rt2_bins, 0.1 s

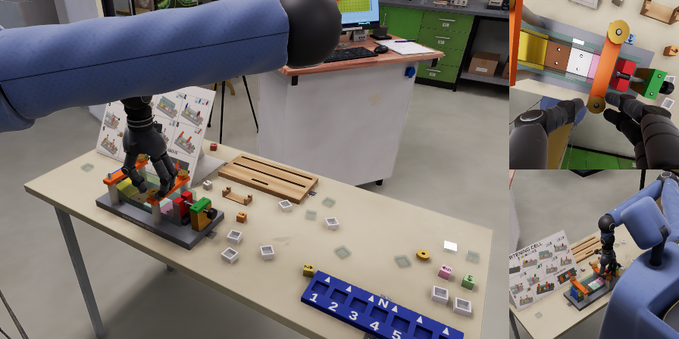R 505 -235 140, 0 -3 -100, 17 -99 2, 33, tips 0 -28 176, 15 27 178, -15 27 178. Base. Camera -103 -864 727, 75 40 -53, 48 -88 2

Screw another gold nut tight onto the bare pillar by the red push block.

0 128 128 128 128 128 164 200 128 128 128 128 128 128 128 128 128 128 128 128
